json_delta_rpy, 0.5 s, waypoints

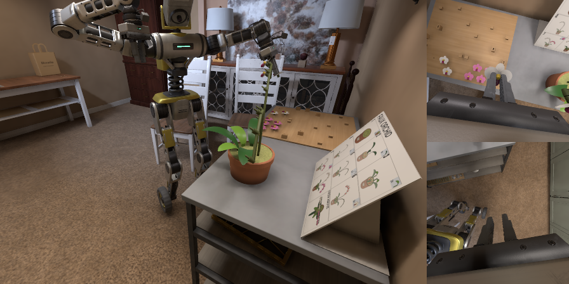R 303 -279 1165, 14 0 -99, 49 -87 7, 19. L 483 316 1097, 35 29 -89, 50 -86 -9, 10. Base. Camera 1186 -489 1244, -75 47 -46, 53 85 0

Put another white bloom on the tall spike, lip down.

{"right": {"position": {"x": 0.0, "y": 0.0, "z": 0.1}}, "left": {"position": {"x": 17.4, "y": -168.0, "z": 87.9}, "rotation": {"roll": 6.3, "pitch": -16.1, "yaw": 4.6}, "grip": 0.00}, "base": {"forward": 0.2, "left": 0.1, "turn_left": 0.0}}
